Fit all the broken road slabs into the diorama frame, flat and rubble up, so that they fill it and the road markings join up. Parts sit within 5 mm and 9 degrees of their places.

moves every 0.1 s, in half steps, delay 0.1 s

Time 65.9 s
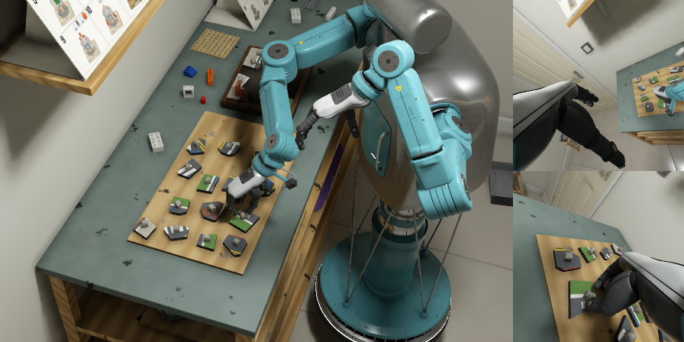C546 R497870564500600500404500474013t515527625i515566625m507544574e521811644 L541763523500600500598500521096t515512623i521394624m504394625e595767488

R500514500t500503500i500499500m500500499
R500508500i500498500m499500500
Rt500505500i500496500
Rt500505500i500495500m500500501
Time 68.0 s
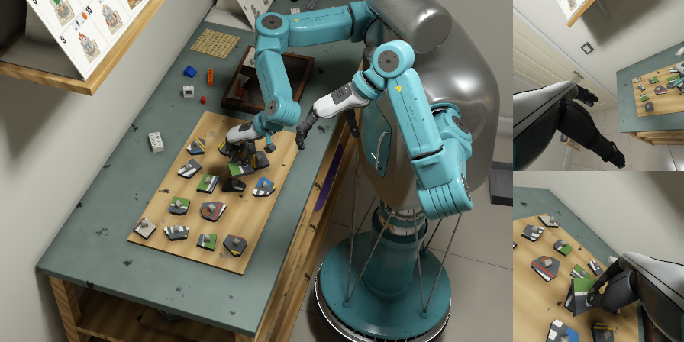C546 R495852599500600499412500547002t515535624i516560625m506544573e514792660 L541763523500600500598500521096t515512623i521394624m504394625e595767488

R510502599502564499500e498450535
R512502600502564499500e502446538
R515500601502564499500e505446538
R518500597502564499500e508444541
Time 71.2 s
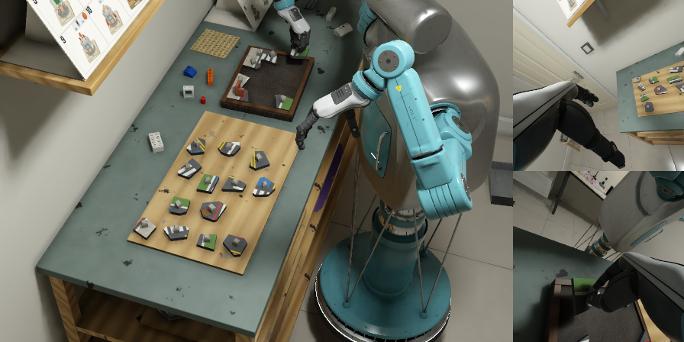C546 R539859727500600500559500419002t515535624i516560625m506544573e590802749 L541763523500600500598500521096t515512623i521394624m504394625e595767488

R501502502
R500500500
hold
R500510500503502501500
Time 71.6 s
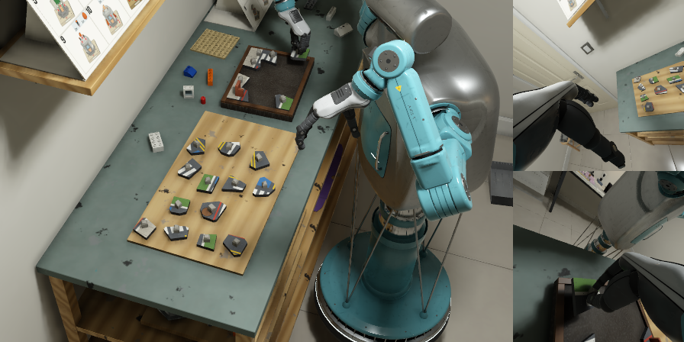C546 R539860728500600500559500419002t515535624i516560625m506544573e590802749 L541763523500600500598500521096t515512623i521394624m504394625e595767488

R500528500503504501500
R499534498502504499500
R497526499
R498518501500502500500
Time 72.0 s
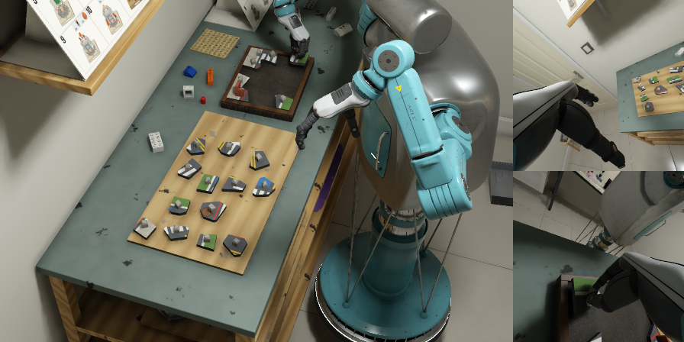C546 R539866728500600501557501418002t515535624i516560625m506544573e589802749 L541763523500600500598500521096t515512623i521394624m504394625e595767488

R500514500
R503512501
R504510503
R503508501
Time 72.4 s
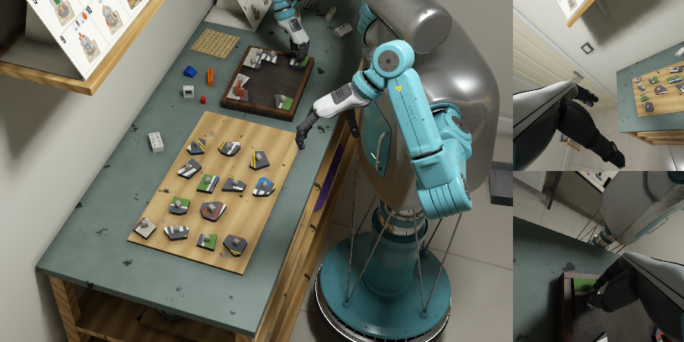C546 R540869728500600501556501417002t515535624i516560625m506544573e589802749 L541763523500600500598500521096t515512623i521394624m504394625e595767488

R501506502
R500504500
hold
hold
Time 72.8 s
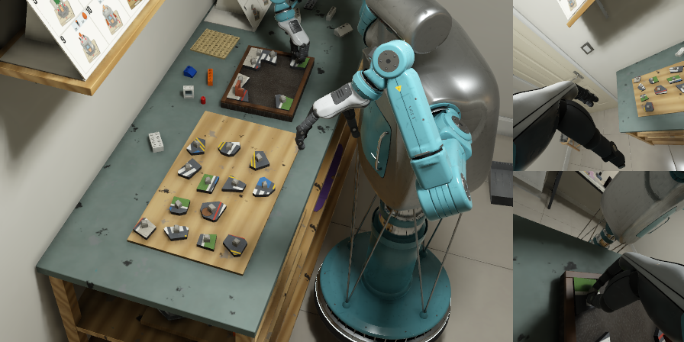C546 R540869728500600501556501417002t515535624i516560625m506544573e589802749 L541763523500600500598500521096t515512623i521394624m504394625e595767488

hold
Rt501501500i500499500
Rt501500500i500499500
Rt500499500i500501500
Rt500498500i500502500
Rt500497500i500503500
Rt500498500
Rt500498500m500500501
Rt500498500
R500488500t500495500i499504500
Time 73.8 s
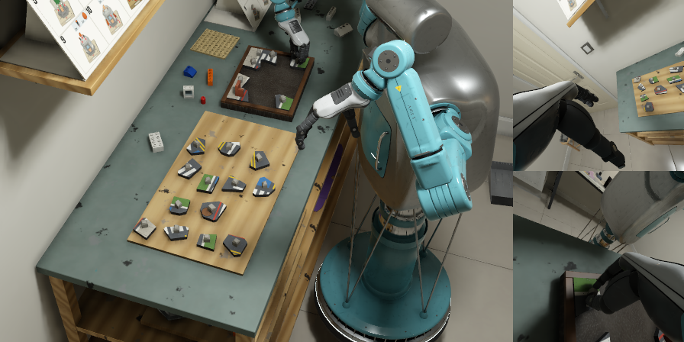C546 R540869728500600501556501417007t515531624i516563625m506544573e589802749 L541763523500600500598500521096t515512623i521394624m504394625e595767488

R501466502m500500501
R496448488500488500500
R486440469500468500500e472498499
R475448452500452500500i500501500
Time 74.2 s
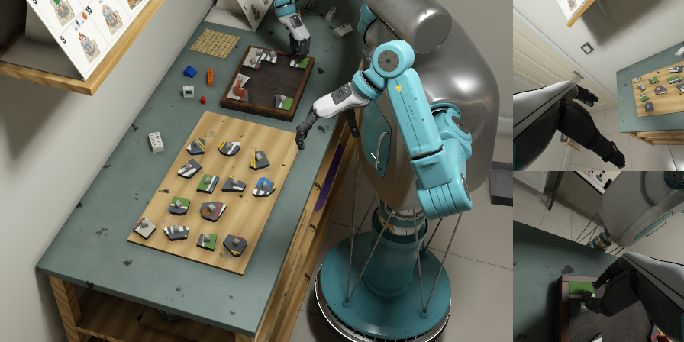C546 R539860725500600501565501424013t515527624i515566625m507544574e588801749 L541763523500600500598500521096t515512623i521394624m504394625e595767488

R469468442500444500500
R468486435499438498500
R465496435499436498500
R465500435500438500500
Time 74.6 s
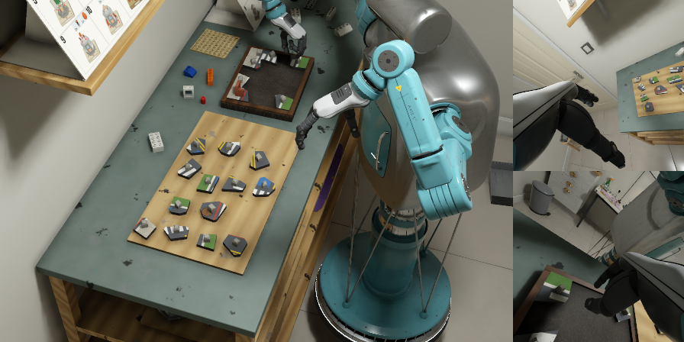C546 R532855714500600501589501454013t515527624i515567625m507544574e569797747 L541763523500600500598500521096t515512623i521394624m504394625e595767488

R466500436500438500500
R465500435500438500500
R466500432500438500500e408474451
R465500430498438501500e414476444
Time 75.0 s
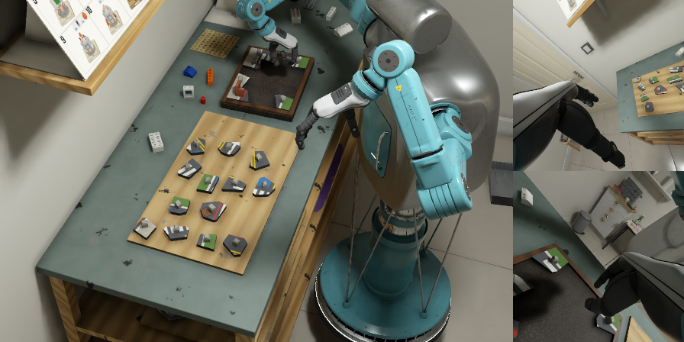C546 R525855700500600501600500499013t515527624i515567625m507544574e549792738 L541763523500600500598500521096t515512623i521394624m504394625e595767488

R463498431498438501500e416484436
R465500430500438500500e423486432
R462500429500438500500
R463500427500438500500e434478419
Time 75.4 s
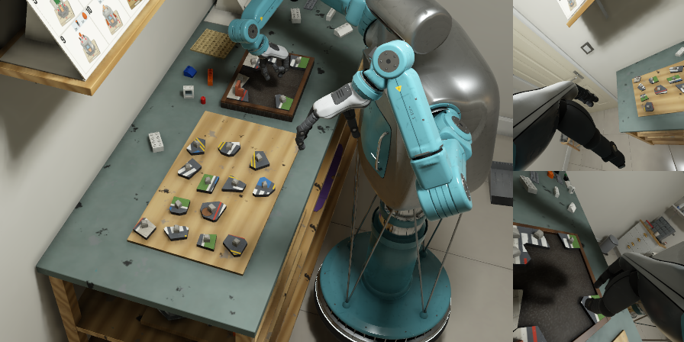C546 R517855685499600501589500545013t515527624i515567625m507544574e531789723 L541763523500600500598500521096t515512623i521394624m504394625e595767488

R465502426500438500500e441474414
R464498424498438501500e450468411
R465498421498438501500e458470409
R467500420500438500500e466476410
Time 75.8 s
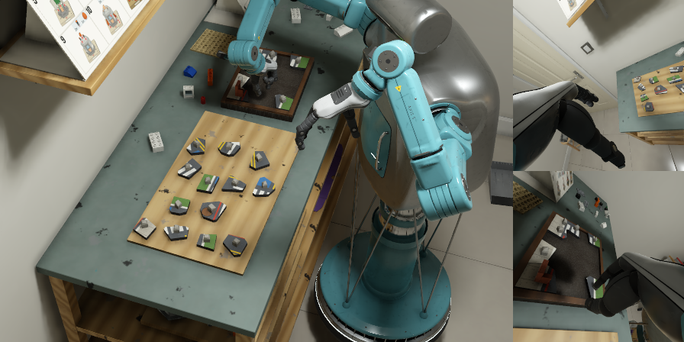C546 R509855668500600500559500580013t515527624i515567625m507544574e520783704 L541763523500600500598500521096t515512623i521394624m504394625e595767488

R466500419500438500500e474478412
R468500418498438501500e482474410
R471500416498438501500
R472500413500438500500
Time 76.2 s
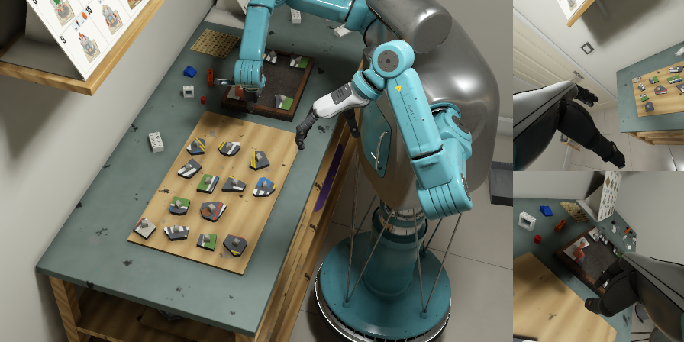C546 R502855651500600500517500599013t515527624i515567625m507544574e515778685 L541763523500600500598500521096t515512623i521394624m504394625e595767488

R474500412500438500500
R475500411498438501500
R477498410498438501500
R480500407498438501500
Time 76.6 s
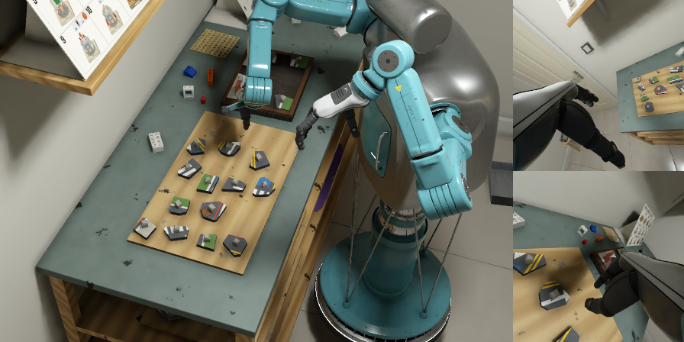C546 R495855629500600500465500594013t515527624i515567625m507544574e515779669 L541763523500600500598500521096t515512623i521394624m504394625e595767488

R482500406498438501500
R484502406498438501500
R489506406498438501500
R492516412498442501500
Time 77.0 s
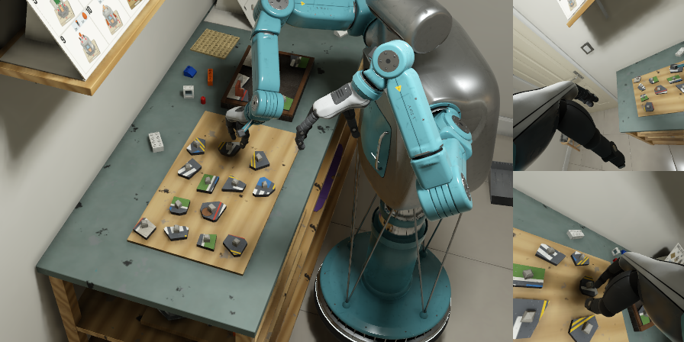C546 R492855611500600501431500572013t515527624i515567625m507544574e516779657 L541763523500600500598500521096t515512623i521394624m504394625e595767488

R494530420498448501500
R497538438498460501500
R499542464498476501500
R499532485498490501500
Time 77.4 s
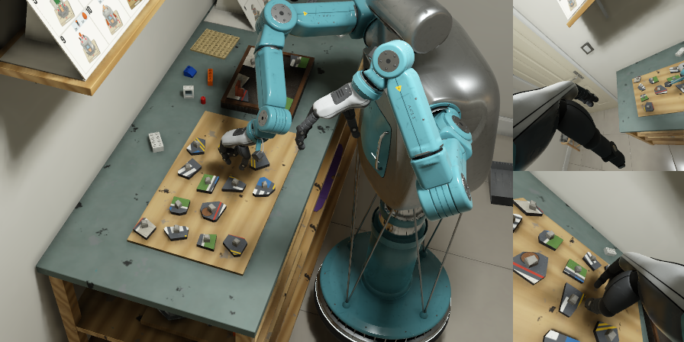C546 R491862596500600501410500544013t515527624i515567625m507544574e517784650 L541763523500600500598500521096t515512623i521394624m504394625e595767488

hold
R500502500
hold
hold
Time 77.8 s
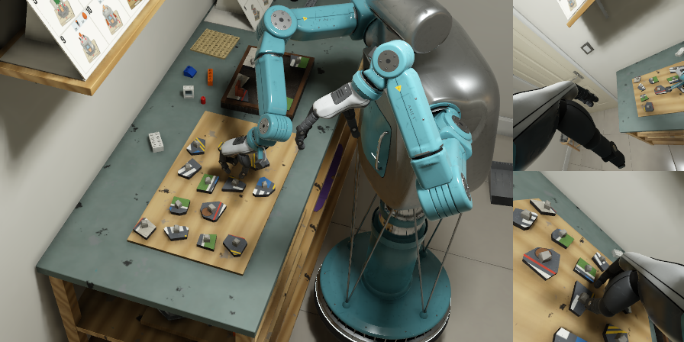C546 R491865595500600501409499542013t515527624i515567625m507544574e517785650 L541763523500600500598500521096t515512623i521394624m504394625e595767488

R500514500497500499500e495522507
R499528498e493540508
R500534500t500502500i500499500m500499499e496536505
R500528500i500498500m500499500
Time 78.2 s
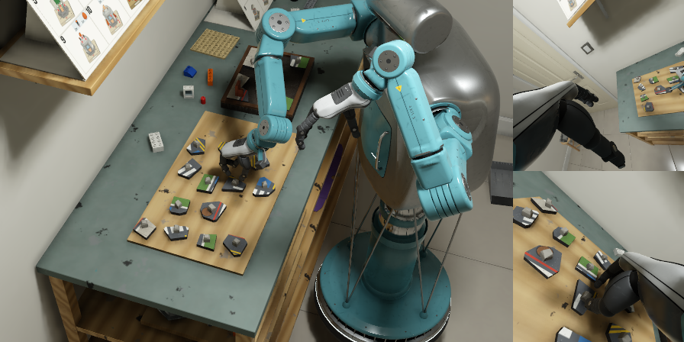C546 R491869595500600499409500542013t515527624i515567625m507544574e516791651 L541763523500600500598500521096t515512623i521394624m504394625e595767488

R502518499
R500510500t500501500m500500499
R500506500t500504500i500496500m499500500
Rt500504500i500496500
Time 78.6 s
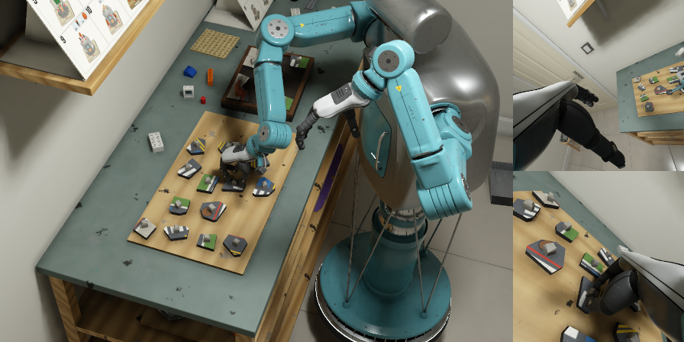C546 R491872595500600499409500542010t515529624i515565625m507543573e517793650 L541763523500600500598500521096t515512623i521394624m504394625e595767488

Rt500504500i500495500m500500501
Rt500504500i501495500
Rt500504500i501495500
Rt500501499i500498499
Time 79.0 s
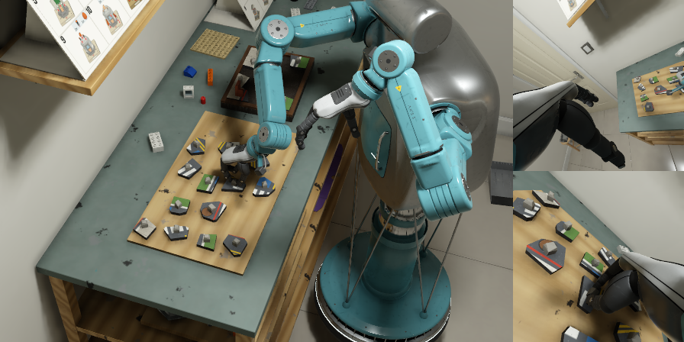C546 R491872595500600499409500542004t515533625i516560626m506543574e517793650 L541763523500600500598500521096t515512623i521394624m504394625e595767488

Ri500499499m500500499
R500498500t500501499m500500498
R500478500
R499456503500502500500
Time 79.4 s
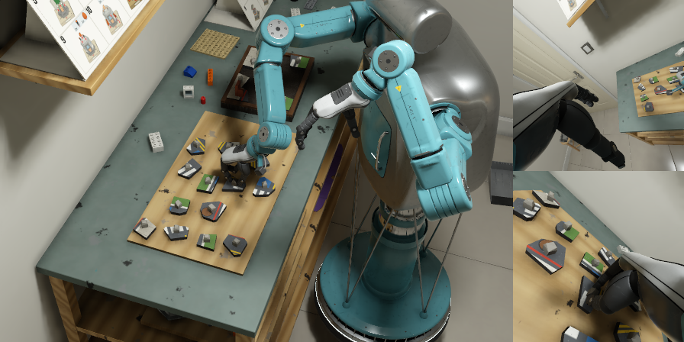C546 R491872595500600499409500542004t515532624i516560625m506543573e516792650 L541763523500600500598500521096t515512623i521394624m504394625e595767488

R500434518500516500500m500500499
R503424535500534500500
R505434547500548500500
R507456555502558499500
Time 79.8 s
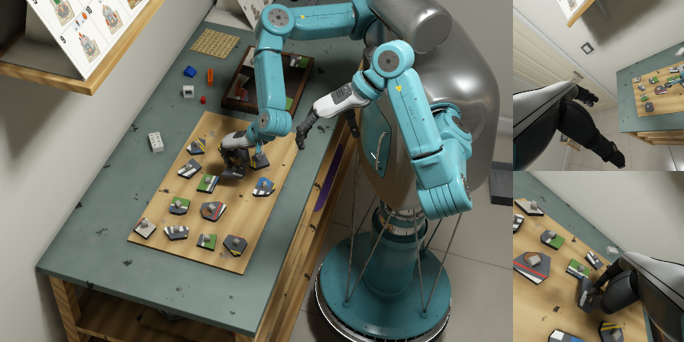C546 R492856601499600499421500561004t515533624i516560625m507544572e516784654 L541763523500600500598500521096t515512623i521394624m504394625e595767488

R509472559501564497500
R510482561502564499500
R513492559502564499500e499486512
R516498555502564499500e500486516
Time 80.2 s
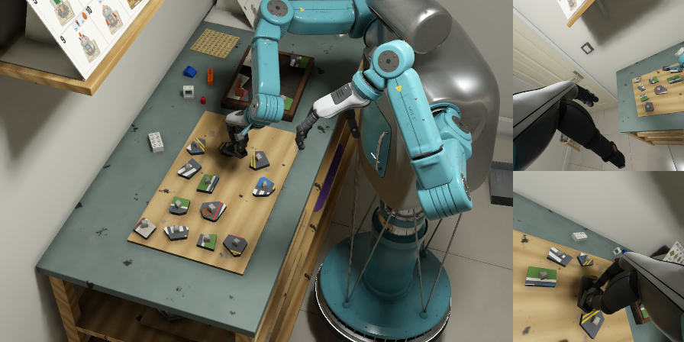C546 R494852612500600499451501587004t515533624i516560625m507544572e515782658 L541763523500600500598500521096t515512623i521394624m504394625e595767488

R517498552502562499500e498492522
R517500552502562499500e499488523
R518500551500564500500e497492524
R519500549500564500500e495502532
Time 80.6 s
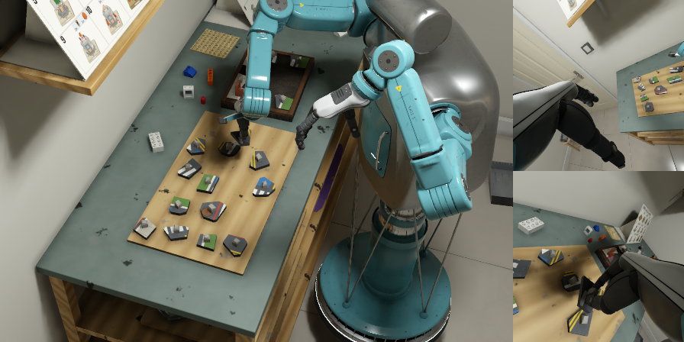C546 R497852623499600499496501600004t515533624i516560625m507544572e515780664 L541763523500600500598500521096t515512623i521394624m504394625e595767488

R520500546501562497500e496502539
R519500544501562497500e500486534
R520500542500562500500e502482538
R521500539500562500500
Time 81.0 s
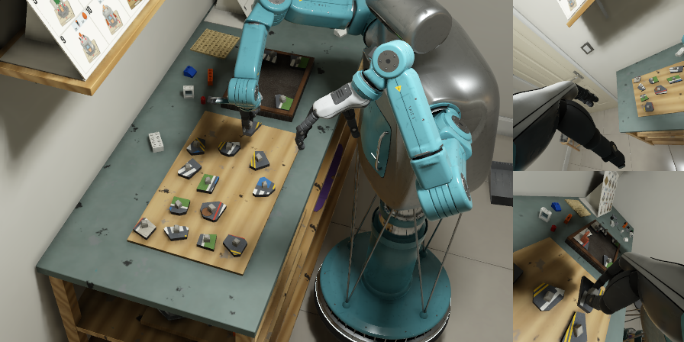C546 R502852633499600500542501591004t515533624i516560625m507544572e515778672 L541763523500600500598500521096t515512623i521394624m504394625e595767488

R521500539500562500500t501501500
R520502537501562497500
R519500535501562497500
R518500534500562500500
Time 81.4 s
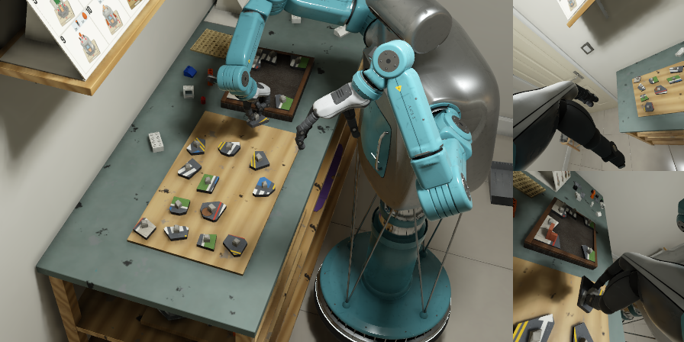C546 R507852642499600500582500557004t516533624i516560625m507544572e515779684 L541763523500600500598500521096t515512623i521394624m504394625e595767488

R517500532500562500500t500501500
R515500533499562498500
R514500531499562498500
R514500531500562500500t500502500
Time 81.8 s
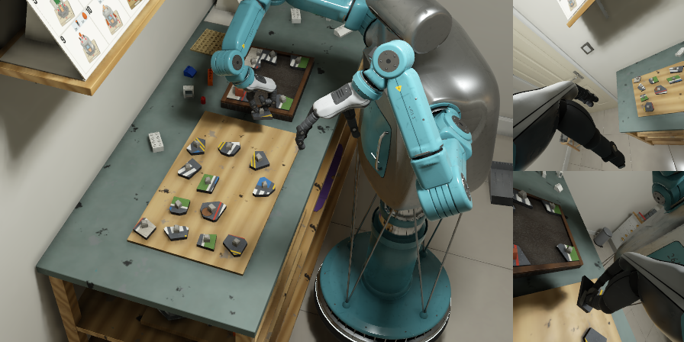C546 R510852649499600500599501514004t516532624i516560625m507544572e518779698 L541763523500600500598500521096t515512623i521394624m504394625e595767488

R511500530500562500500
R511500528499562498500
R509500529499562498500
R509500529500562500500
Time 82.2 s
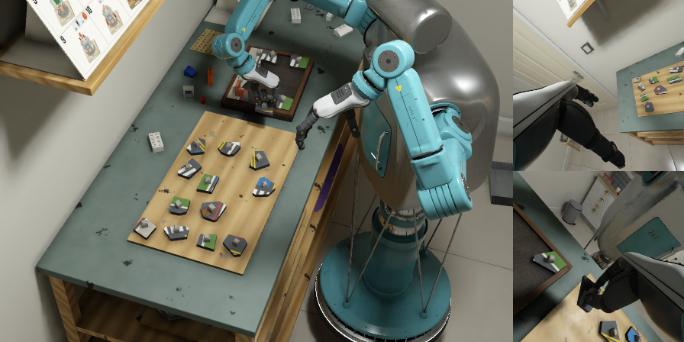C546 R512852655500600500596500474004t516533625i516560625m507544572e526780714 L541763523500600500598500521096t515512623i521394624m504394625e595767488

R507498530500562500500
R507500530500562500500
R505500531500560500500e557524565
R503500532499560498500
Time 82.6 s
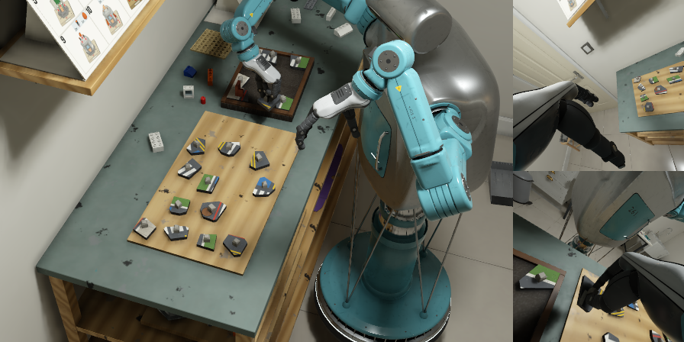C546 R514852661499600501574501433004t516533625i516560625m507544572e537783728 L541763523500600500598500521096t515512623i521394624m504394625e595767488

R502500533499562498500
R502500533500562500500
R503502535500562500500
R501506536500562500500
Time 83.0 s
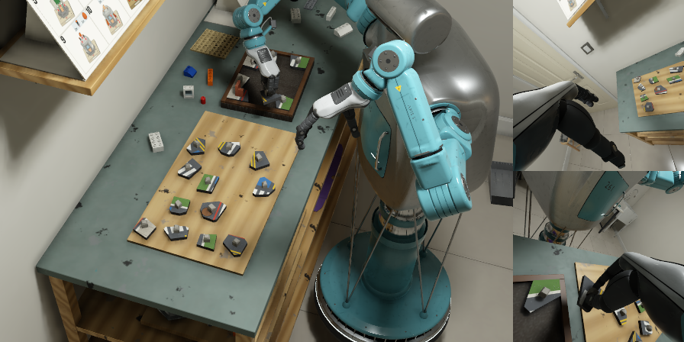C546 R515852669500600500531500405004t516533625i516560625m507544572e552789740 L541763523500600500598500521096t515512623i521394624m504394625e595767488

R502510538500562500500
R502514538500562500500t499502499
R502518538500556500500
R502522533500548500500
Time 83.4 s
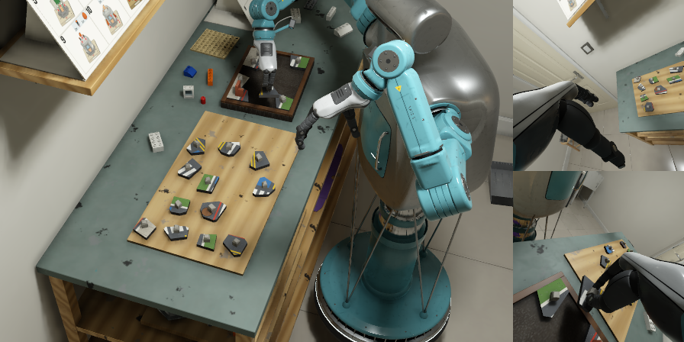C546 R515854676500600500491500400003t515533624i516560625m507544572e569798747 L541763523500600500598500521096t515512623i521394624m504394625e595767488

R501526524501536502500t500501500i500498500
R501526515501522502500
R501518506500510500500
hold
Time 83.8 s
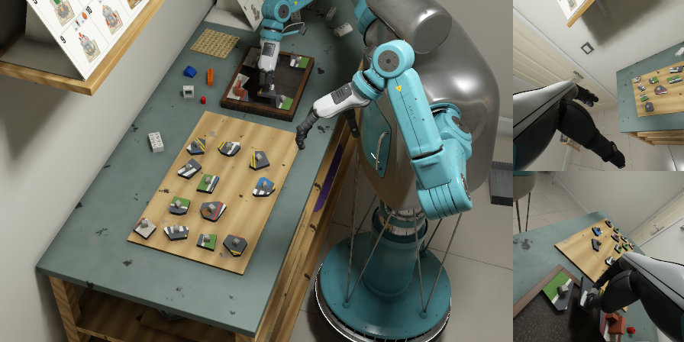C546 R515860681500600500468500405004t515533624i516560626m507543572e575801748 L541763523500600500598500521096t515512623i521394624m504394625e595767488

hold
hold
R502518499500504500500
R502534499499506498500e496492502
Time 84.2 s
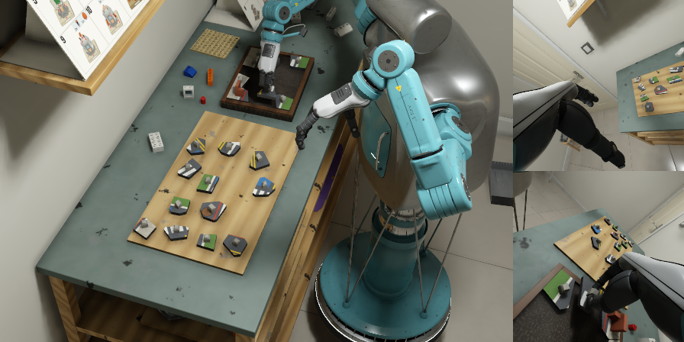C546 R515861681500600500467500406004t515533624i516560626m507543572e575801748 L541763523500600500598500521096t515512623i521394624m504394625e595767488

R502532499499504498500t501502499e493490499
R500522500
R500516500
R500512500
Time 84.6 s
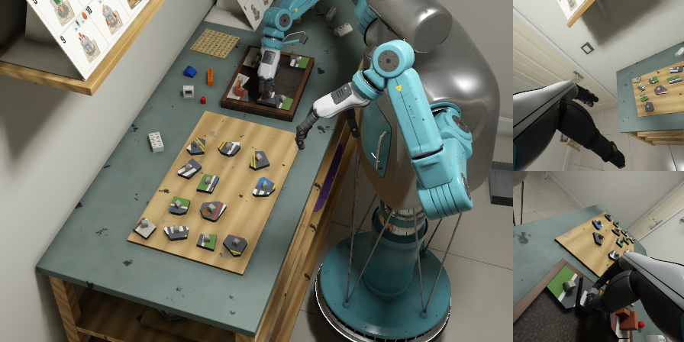C546 R516867681501600500465500406003t516533624i516560626m507543572e574799748 L541763523500600500598500521096t515512623i521394624m504394625e595767488

R502510499
R502508499
R502508499
R500506500
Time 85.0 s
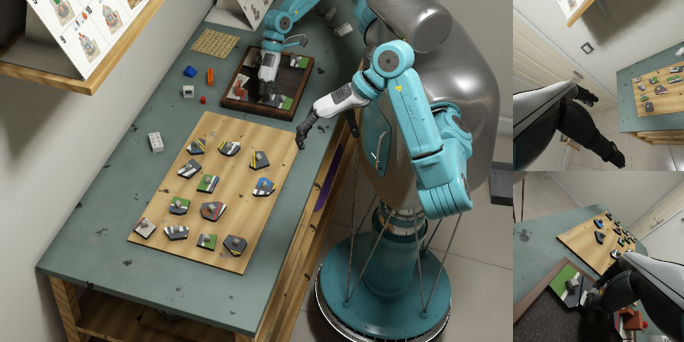C546 R516869680500600500465500406003t516533624i516560626m507543572e573799748 L541763523500600500598500521096t515512623i521394624m504394625e595767488

hold
hold
Rt500501500i500499499
Ri500499500
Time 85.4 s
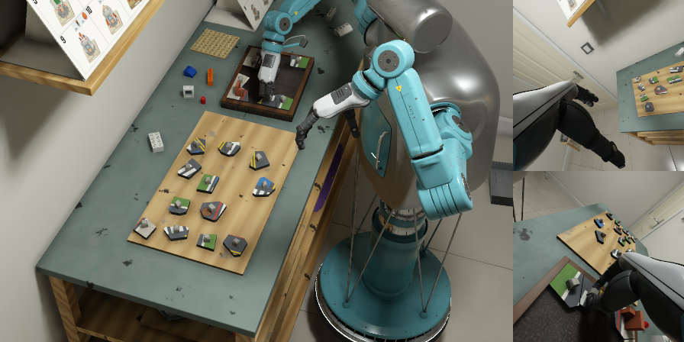C546 R516869681500600500465500406003t516533624i516560626m507543572e573799748 L541763523500600500598500521096t515512623i521394624m504394625e595767488

Rt500499500i500501500
Rt500499500i500502500
Rt500498500i500502500
Rt500497500i499503500
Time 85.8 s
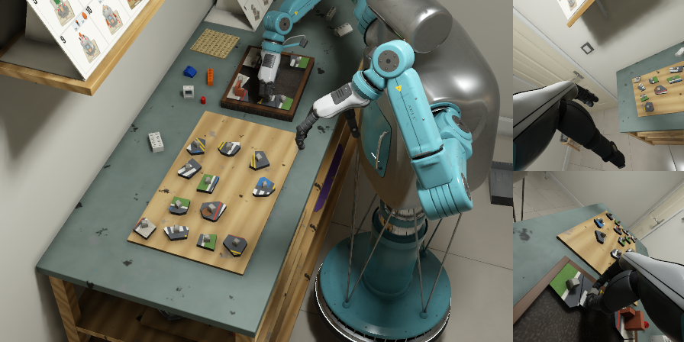C546 R516869681500600500465500406005t515532624i516561625m507543572e573799748 L541763523500600500598500521096t515512623i521394624m504394625e595767488

Ri499504500m500500501
hold
R500498500t500498500i500503500m500500502
R500488500t500497500i500503500
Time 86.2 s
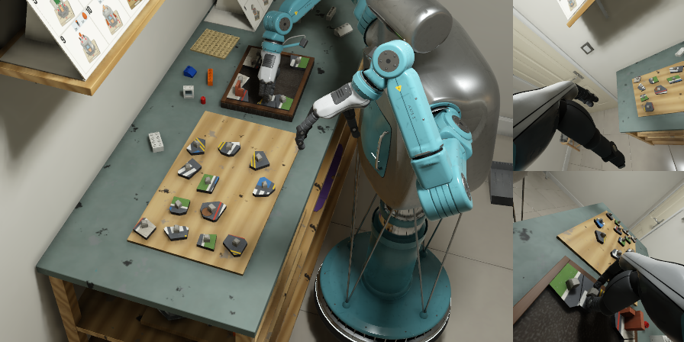C546 R516869681500600500465500406010t515529624i515565625m507543573e573799748 L541763523500600500598500521096t515512623i521394624m504394625e595767488

R500476500i500502500
R500458500
R500446500
R500448500
